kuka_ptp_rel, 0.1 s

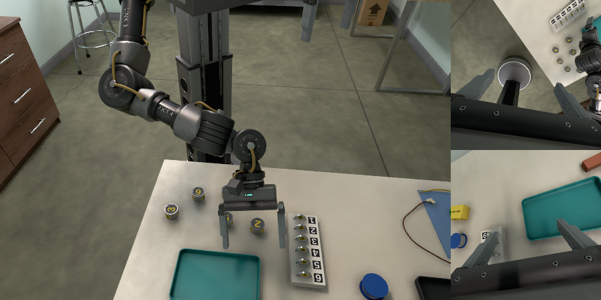R joints 37 32 -48 79 -23 -66 107, 670 -355 885, 59 -31 -75, -62 -76 -17, 110. L joints 136 -16 -133 85 -33 48 -162, 505 -56 1227, 0 0 -100, 0 -100 0, 110. Torso joints 862. Camera 930 -604 1483, -61 41 -68, 56 83 0

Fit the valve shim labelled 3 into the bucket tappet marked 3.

R: PTP_REL {A1 1.88, A2 -3.08, A3 -2.21, A4 -2.04, A5 1.50, A6 -3.22, A7 -0.55}
